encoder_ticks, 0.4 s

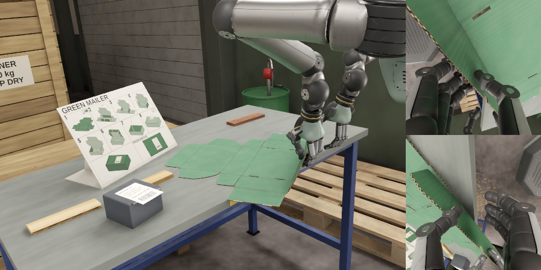R joints 75 47 -101 128 -59 -37 -23, 434 -116 56, 32 22 -92, -94 -2 -34, 37, tips 0 -27 145, 23 27 146, 0 27 146, -23 27 146. L joints 98 17 -124 127 -56 -27 7, 394 53 60, 24 -11 -96, 97 -9 25, 0, tips 0 10 144, 23 -20 145, 0 -6 148, -23 2 144. Torso joints 761. Base. Camera -277 969 541, 75 -58 -33, -63 -77 -8
2905,2578,894,3504,1379,1626,1788,37,0,-27,145,23,27,146,0,27,146,-23,27,146,3168,2244,634,3495,1411,1743,2131,0,0,10,144,23,-20,145,0,-6,148,-23,2,144,761,0,0,2048

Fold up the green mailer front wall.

2903,2514,891,3502,1334,1591,1861,14,0,-12,140,23,19,145,0,18,144,-23,19,144,3168,2245,634,3496,1416,1742,2118,0,0,-7,136,23,-9,142,0,12,139,-23,7,142,761,0,0,2048
